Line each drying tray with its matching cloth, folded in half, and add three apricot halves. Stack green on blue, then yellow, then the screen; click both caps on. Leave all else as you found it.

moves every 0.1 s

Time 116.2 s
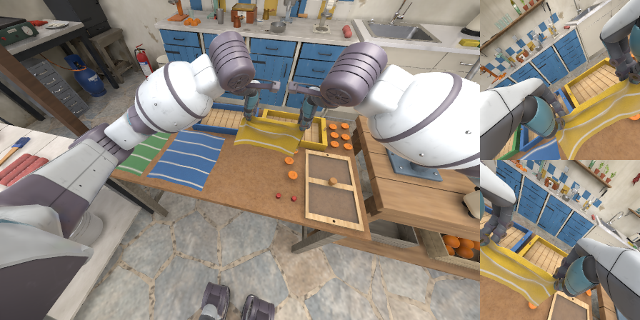C555 R557597353500600500528500596000t521548654i532563655m505560654e644571266 L511597367500600500473500404000t521447651i531430654m506431651e401594327 E515554

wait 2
R501500501 L501500501
R503500502 L503500503
R508500506501500500500 L507500507501500500500
R513500511502500499500 L513500511502500499500
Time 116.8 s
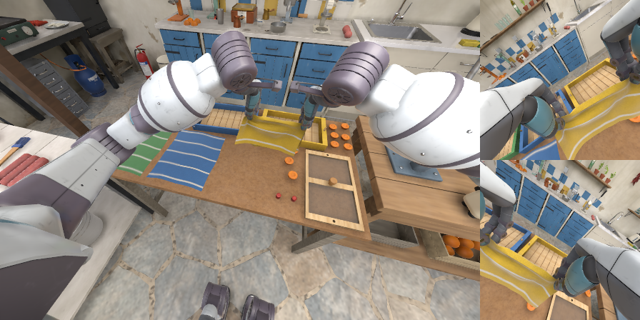C555 R559597355500600501528499596000t521548654i532563655m505560654e644571265 L513597368500600501473501404000t521447651i531430654m506431651e403594327 E515554

R520500517504500499500e506496492 L520500516504500499500
R524500522505500499500e508495490 L525500521505500499500
R528500524505500499500 L528500524505500499500
R530500525505500499500 L529501526505500499500
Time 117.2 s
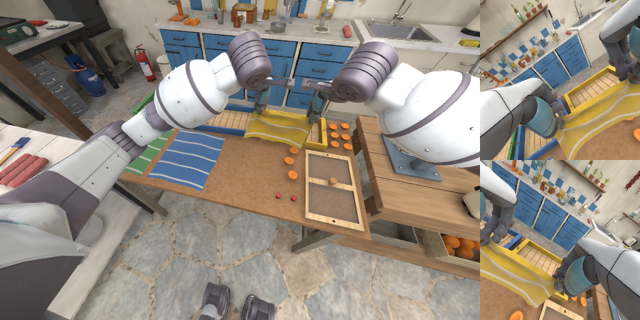C555 R568597364502600506527493596000t521548654i532563655m505560654e647570262 L523597377501600506473506404000t521447651i531430654m506431651e410595330 E515554

R530500525505500499500 L529501526505500498500e523498509
R530500526505500498500 L529500526506500498500
R529500526506501498500 L529500526506500498500
R529500526506500498500e504498493 L529500526506500498500
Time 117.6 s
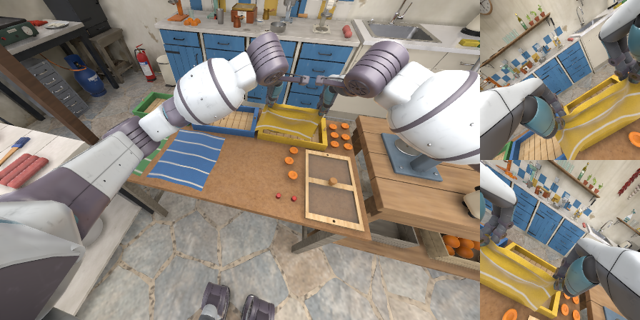C555 R580597374504599513528486595000t521548654i532563655m505560654e649570259 L534597388503599513473513405000t521447651i531430654m506431651e420594334 E515554

R529500526506500499500e504497494 L528500527505500498500
R528499527506500499500 L527501527505500498500
R524501528505500499500 L524502529506500498500
R521501531505500498500 L521501532506500498500
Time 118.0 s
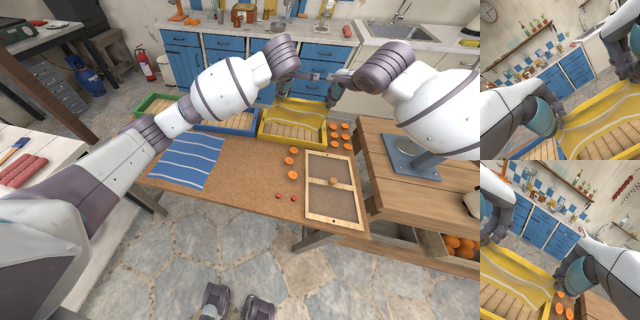C555 R591597386505598519527480594000t521548654i532562655m505560654e649569258 L545597399505598519474520406000t521447651i531430654m506431651e430593336 E515554

R516502534506500498500 L516501534506501498500e513494505
R513502536506500498500 L512502536506501498500e510494504
R511502537506500499500 L510503538506500498500e510495503
R511501538506500498500 L510502538506500498500e512496503
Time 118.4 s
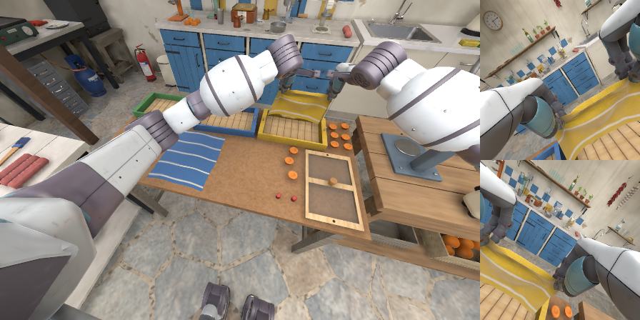C555 R596598400507596526526473593000t521548654i532562655m505560654e646571262 L551598414507596526474527407000t521447651i531430654m506431651e436591338 E515554

R510503537506500498500 L510502538506500498500e512496503
R510503538506500498500 L510503538506500498500e513497503
R509502538506500499500 L510503538506500498500e514496503
R510502538506500499500 L509503538506500498500e515496503
